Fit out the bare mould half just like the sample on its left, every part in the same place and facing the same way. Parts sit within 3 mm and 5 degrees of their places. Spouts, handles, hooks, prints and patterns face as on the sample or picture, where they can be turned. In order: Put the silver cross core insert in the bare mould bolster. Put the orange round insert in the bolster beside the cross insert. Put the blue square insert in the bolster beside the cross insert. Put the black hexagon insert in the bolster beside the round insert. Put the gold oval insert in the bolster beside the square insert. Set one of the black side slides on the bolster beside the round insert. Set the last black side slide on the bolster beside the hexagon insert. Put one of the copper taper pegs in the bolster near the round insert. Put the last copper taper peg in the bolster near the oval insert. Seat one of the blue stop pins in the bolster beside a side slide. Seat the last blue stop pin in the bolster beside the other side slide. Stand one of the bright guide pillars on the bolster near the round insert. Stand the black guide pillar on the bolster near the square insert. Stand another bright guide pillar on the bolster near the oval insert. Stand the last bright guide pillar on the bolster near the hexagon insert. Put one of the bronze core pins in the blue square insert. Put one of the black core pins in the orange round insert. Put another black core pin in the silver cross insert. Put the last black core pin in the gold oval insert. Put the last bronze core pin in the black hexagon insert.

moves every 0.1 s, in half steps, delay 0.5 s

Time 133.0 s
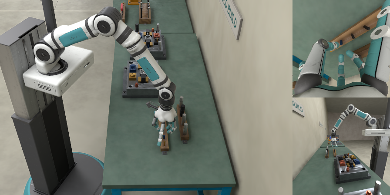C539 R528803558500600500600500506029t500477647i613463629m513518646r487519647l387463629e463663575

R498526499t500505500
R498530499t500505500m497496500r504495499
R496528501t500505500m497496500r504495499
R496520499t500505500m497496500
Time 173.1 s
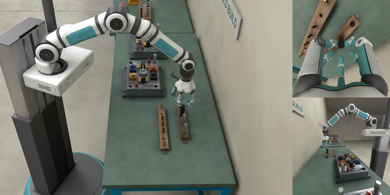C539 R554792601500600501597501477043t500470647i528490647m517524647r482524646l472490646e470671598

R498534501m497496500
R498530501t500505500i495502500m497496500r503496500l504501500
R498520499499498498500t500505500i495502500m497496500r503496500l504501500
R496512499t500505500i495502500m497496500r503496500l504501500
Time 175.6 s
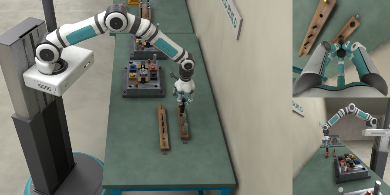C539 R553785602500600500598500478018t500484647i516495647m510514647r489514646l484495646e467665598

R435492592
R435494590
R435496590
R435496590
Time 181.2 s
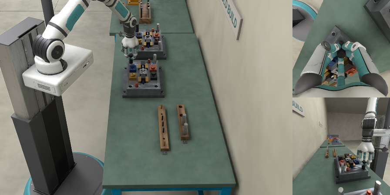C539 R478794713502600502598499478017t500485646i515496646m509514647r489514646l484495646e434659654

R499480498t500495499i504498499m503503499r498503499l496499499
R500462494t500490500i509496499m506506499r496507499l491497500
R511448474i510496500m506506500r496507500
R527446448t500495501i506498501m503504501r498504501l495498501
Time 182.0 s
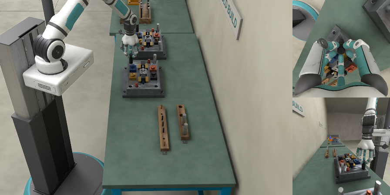C539 R479787711501600501598499478036t500474646i524492646m515521646r484521646l475492646e433654651

R555498403
R553496403
R553498403
R555500403498500501500
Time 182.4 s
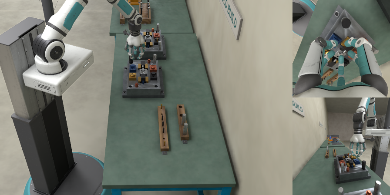C539 R490782693501600502598499478040t500472647i527491647m516523647r484522647l474491647e437648641

R555500403
R553498403
R553498403
R553498403498500499500
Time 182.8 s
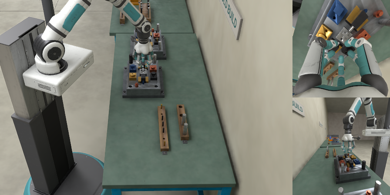C539 R502782672501600502598500478040t500472647i527491647m516523647r484522647l474491647e442646631

R553498403
R553498403
R555498403
R553498403
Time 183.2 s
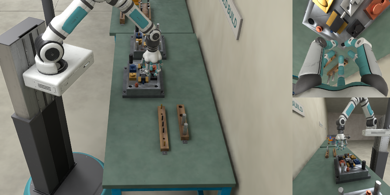C539 R515782651500600501598500478040t500472647i527491647m516523647r484522647l474491647e448647621

R553498403
R553496403
R553498403498500501500
R553498403
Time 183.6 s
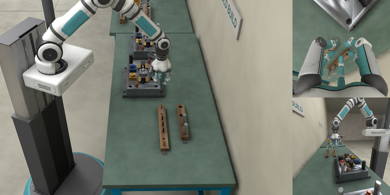C539 R527782630500600501598500478040t500472647i527491647m516523647r484522647l474491647e454650611

R553498403
R553500405
R547518413
R539536428
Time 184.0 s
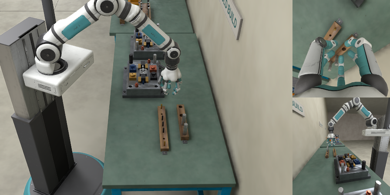C539 R539782609500600500598500478040t500472647i527491647m516523647r484522647l474491647e460655601

R522544456
R509538481
R499522496
hold
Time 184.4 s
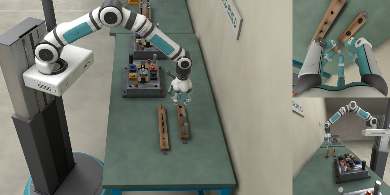C539 R551784589500600500598500478040t500472647i527491647m516523647r484522647l474491647e466664592

hold
hold
R498514499t500502500i498501500m499498500r502498500l502501500
R498528499t500505500i495502500m497495500r503495500l505502500
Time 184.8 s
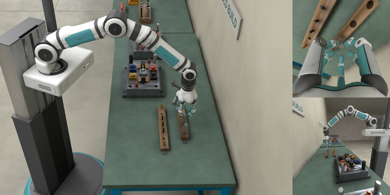C539 R554792583500600500598500478040t500472647i527491647m516523647r484522647l474491647e470672589

R498534499t500505500r503495500
R498528501t500505500i495501500m497495500r504495500l505502500
R496522499t500505500i494501500m496495500r504495500l505501500
R498512499t500505500i494502500m496495500r504495500l505501500
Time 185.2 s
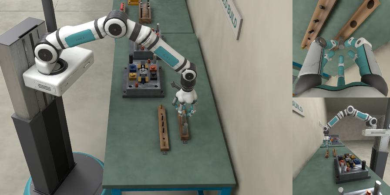C539 R554793583500600500598500478039t500473647i526492647m516523647r484522647l474492647e470673589

R498504499t500505500i494502500m496495500r504495500l505502500
Rt500505499i494502499m496494499r504495499l505502499
Rt500501499i498501499m496494499l506502499
Rt500502499i497501498m498497498l502501499
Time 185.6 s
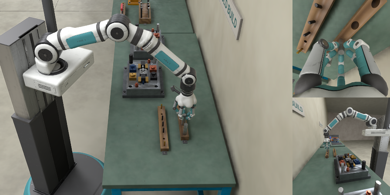C539 R554800583500600500598500478025t500479647i521493647m512517647r488516647l480494647e472677589

Rt500510495i486505492m492488492r509488492l512504493
Rt500518490i476508485m485480484r515480484l522507485
Rt500522486i470510478m482475477r518475477l528509479
Ri471510479
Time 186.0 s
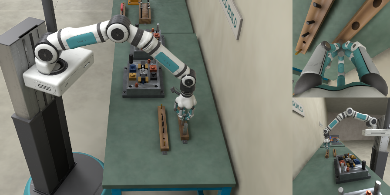C539 R554801583500600500598500478017t500482647i517494647m509513648r491513648l484495647e472677589

hold
Rm483476478
hold
hold
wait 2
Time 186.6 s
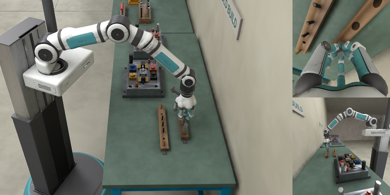C539 R554801583500600500598500478013t500484646i515495646m508512647r492511647l486495646e472678589

hold
R498482499
R496466501
R494444502
R489426505
R478414517
R460416535
R442434552
R429456563
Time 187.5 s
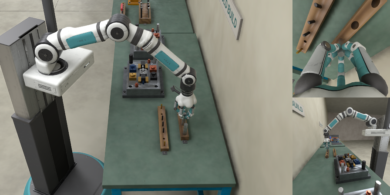C539 R554797583500600500598500478013t500484646i515495646m508512647r492511647l486495646e471673589

R422476569
R418488570
R416496570
R419498572
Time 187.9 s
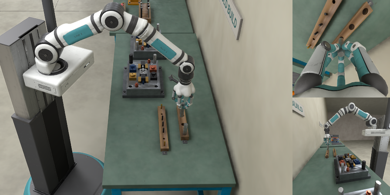C539 R548780589501600500598499478013t500484646i515495646m508512647r492511647l486495646e462658593

R419496572
R419496572
R418496570
R418496570
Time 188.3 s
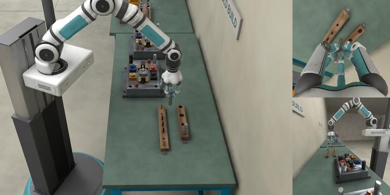C539 R532776604500600500598499478013t500484646i515495646m508512647r492511647l486495646e453646600

R419496572i471509479m484475479r518476479l527508481
R419498572
R419498572
R418498570
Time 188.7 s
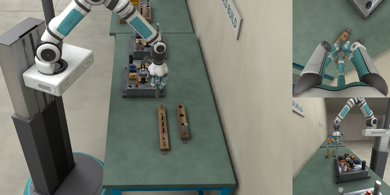C539 R515776620500600499598499478013t500484646i515495646m508512647r492511647l486495646e444639607

R424500566
R430504560
R454516541
R477526519
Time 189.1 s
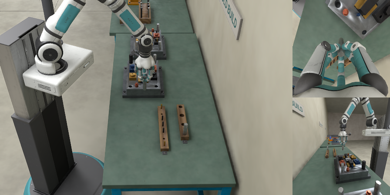C539 R497776636500600499598499478013t500484646i515495646m508511647r492511647l486495646e435634614

R491520505
hold
hold
hold
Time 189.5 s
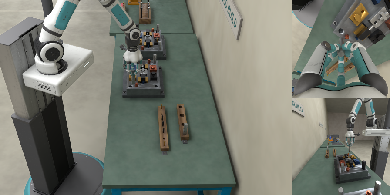C539 R482778650500600499598499478013t500484646i515495646m508511647r492511647l486495646e430633620

hold
hold
R499498498
R499500498
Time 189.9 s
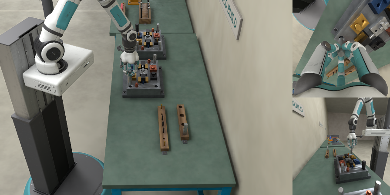C539 R480781651500600500598500478013t500484646i515495646m508511647r492511647l486495646e431634621

hold
hold
hold
R499502498502500499500
R499508498
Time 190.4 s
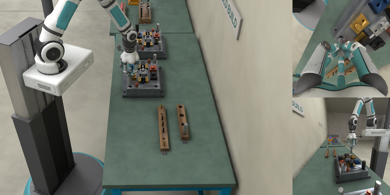C539 R481782651500600500598500478013t500484646i515495646m508511647r492511647l486495646e432634621

R499512498
R498512499
R498512499
R498510499
R498508499
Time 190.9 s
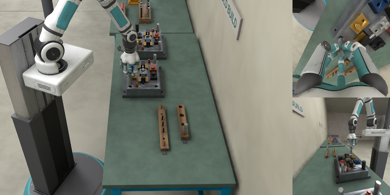C539 R481783651500600501597500478013t500484646i515495646m508511647r492511647l486495646e433635621

R498506499
R498504499
hold
hold
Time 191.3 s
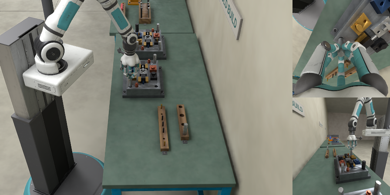C539 R481786651500600501598500478013t500484646i515495646m508511647r492511647l486495646e435637623

hold
R497510497
R495520497
R495526497
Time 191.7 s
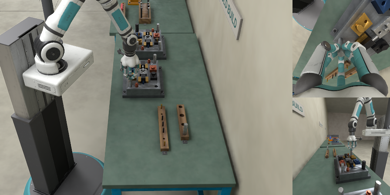C539 R481787651500600501598500478013t500484646i515495646m508511647r492511647l486495646e435637623

R498528499
R497528497
R497526497
R497516497
Rm482476478r518476478l527509480
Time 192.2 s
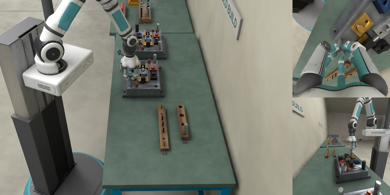C539 R481789651500600501598500478013t500484646i515495646m508511647r492511647l486495646e437639624

hold
hold
R498504499t500511494i485505491m491487490r510487490l515505491
R498500499t500499500i499500500m500499500r500499500l501500500
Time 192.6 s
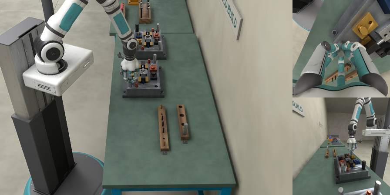C539 R481794651500600501598500478013t500484646i515495646m508511647r492511647l486495646e439641625

R499498498i501500500m501500500r499500500l499500500
hold
R498500499t500500499i500500499m500500499r500500499l500500499
R498496499t500500499i500500499m500501499r500501499l500500499
R498482499t500496499i504499499m503504499r498504499l496499499
R501464496t500491500i508497499m506509499r494509499l491497500
R517448478t500490500i510497500m507509500r493509500l490497500
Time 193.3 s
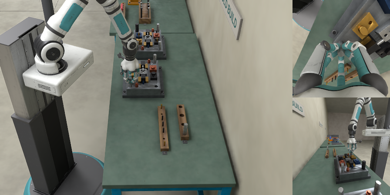C539 R481794651500600501598500478017t500482647i517494647m510513647r490512647l484495647e439641625

R533444457t500494501i507498501m504506501l493498501
R552462435t500499501i503499501r498503501
R566484420
R573498414
R571500415
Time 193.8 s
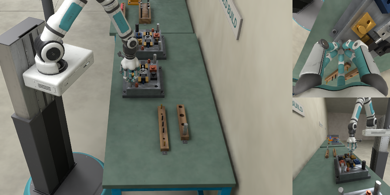C539 R481789650500600501598500478030t500476646i522492646m513518646r487518646l479493646e436637622

R569498417
R569498415
R569498415
R569498415
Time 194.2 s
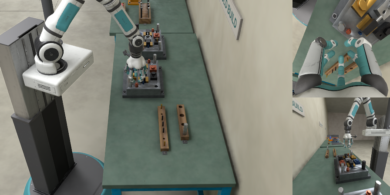C539 R494782636500600501598500478039t500473647i527491647m516523647r484523647l474492646e440637613

R569498417
R571498417
R571498415
R569498415
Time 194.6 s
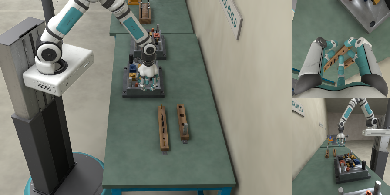C539 R510782617500600501598501478039t500473647i527491647m516523647r484523647l474492646e447641604

R569498415
R569498415498500499500
R569498417
R568502418
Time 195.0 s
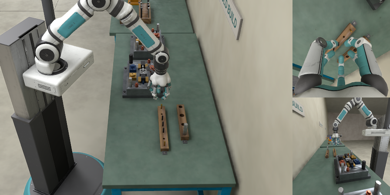C539 R526782599500600501598501478039t500473647i527491647m516523647r484523647l474492646e455648596

R562518426
R550536437
R530544462
R510540485
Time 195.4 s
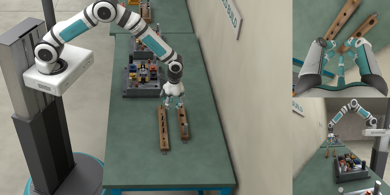C539 R541782581500600500598500478039t500473647i527491647m516523647r484523647l474492646e462658587

R499522496
R498504499
hold
hold
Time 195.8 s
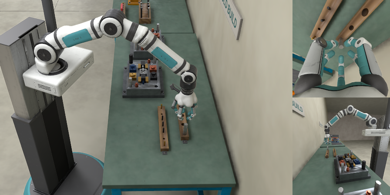C539 R554788566499600500598501478039t500473647i527491647m516523647r484523647l474492646e469672581

R498514501t500503500i498501500m499498500r501498500l501500500
R498528501t500506500i495502500m497495500r503495500l504501500
R496534499t500506500i495502500
R498528499t500506500i495502500m496495500r504495500l505501500
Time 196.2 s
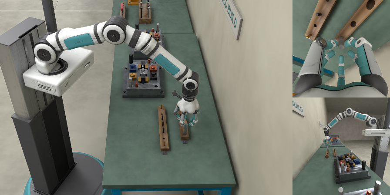C539 R555792565500600500598500478039t500473647i527491647m516523647r484523647l474492646e470674580

R496522499t500506500i495502500m496495500r504495500l505501500
R498514499t500506500i495502500m496495500r504495500l505502500
Rt500506499i494502499m496495499r504495499l505502500
R498500499t500506499i494502499m496494499r504495499l505502500
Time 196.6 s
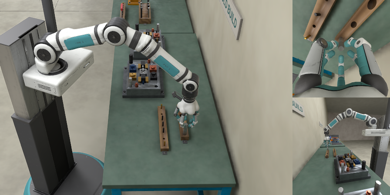C539 R555796565500600500598500478032t500477647i524492647m514520647r485520647l476492647e471678580

Rt500501499i495502500m499499499r501499499l505502500
Ri500500499l505502500
Rt500507497i494502497m495493496r505493496l506502497
Rt500515493i483505490m488483489r512483489l516505490
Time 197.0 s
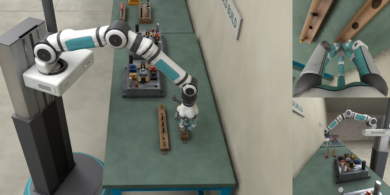C539 R555801565500600500598500478019t500484647i518494647m510515647r489514647l481494647e472680580

Rt500521488i474508482m483476481r517477482l524508482
Rt500517490i479507486m485480485r514481486l520506486
Ri480507487l519506487
hold
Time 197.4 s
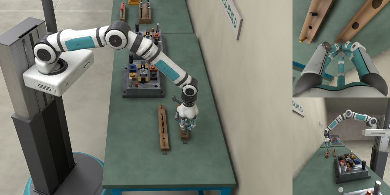C539 R555801565500600500598500478018t500484647i516495647m510514647r490514647l485495648e472680580

hold
hold
R496496499
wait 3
R498484499
R496468501
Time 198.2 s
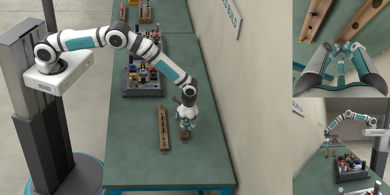C539 R555801565500600500598500478014t500486647i514496646m509513647r491513647l486495646e472680580

R495446504
R491428513
R482424537t500518489i478507485m484478483r517480484l522507485
R471434563t500520487i475508482m483476480r518478481l524508482
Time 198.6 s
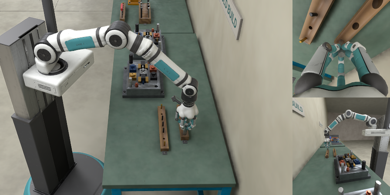C539 R555800565500600500598500478014t500486647i514496646m509513647r490513647l486495646e472679580

R464456584t500522486i473509480m481474478r519476479l527509480
R460474591
R457488596
R457494596
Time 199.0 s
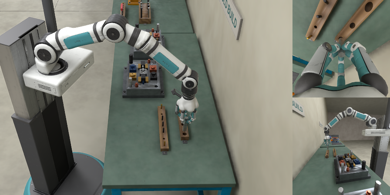C539 R553787569500600500598500478014t500486647i514496646m509513647r491513647l486495646e468669583

R455498596
R455496596
R455496596
R457496596
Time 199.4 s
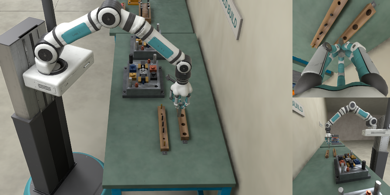C539 R545781589500600500598499478014t500486647i514496646m509513647r491513647l486496646e463658592

R457498596
R457496596
R455496596
R455496596
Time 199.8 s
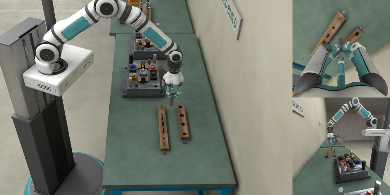C539 R536781610500600500598500478014t500486647i514496646m509513647r491513647l486496646e458652602

R459496593
R462498584
R469498565
R478496544
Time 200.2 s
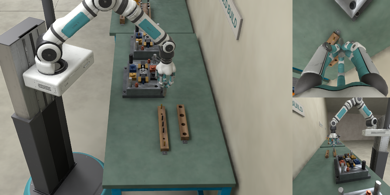C539 R527781631500600499598500478014t500486647i514496646m509513647r491513647l486496646e454650612

R487496520
hold
hold
Rm480475478r520476479l527508480
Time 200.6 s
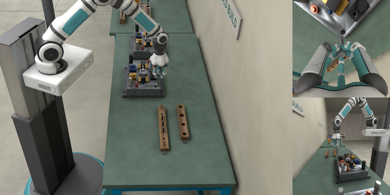C539 R520782650500600499598500478014t500486647i514496646m509513647r491513647l486496646e450649621

hold
R498498499
R496504499501500496500
R496510499500500494500
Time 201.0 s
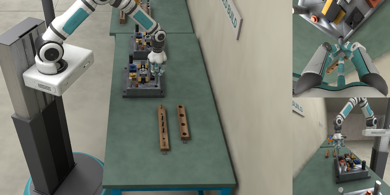C539 R519781652500600500598500478014t500486647i514496646m509513647r491513647l486496646e450649622

R496512499501500496500
R497514497
R498512499
R498508499
R498508499
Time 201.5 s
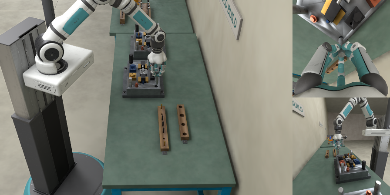C539 R518783652502600500597498478014t500486647i514496646m509513647r491513647l486496646e450649622

R498506499
hold
hold
R495510497t501528479i465512469m475468467r525470468l534511469
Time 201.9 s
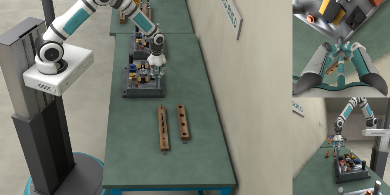C539 R518786652503600500597497478014t500486647i514496646m509513647r491513647l486496646e451650623

R493520498t501530477i463513466m474467464r526468465l536512466
R493526496m474466463
R493530496t501529478l536511467
R493536496
R493536498
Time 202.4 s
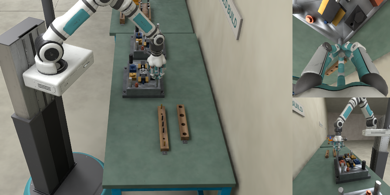C539 R519787652503600500597497478014t500486647i514496646m509513647r491513647l486496646e452651623

R493536498
R493534496
hold
R493522496i463511467m475466463r524466464
